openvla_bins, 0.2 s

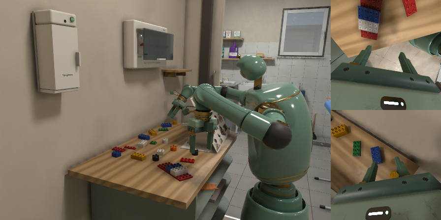R 37 37 1770, -57 82 -4, -34 -18 92, 49. L 140 150 1006, -3 98 19, 83 -8 55, 77. Base. Camera 1276, 2 -98 -20

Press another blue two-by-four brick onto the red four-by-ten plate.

115 132 105 128 128 128 114 128 128 128 128 128 128 179 128 128 128
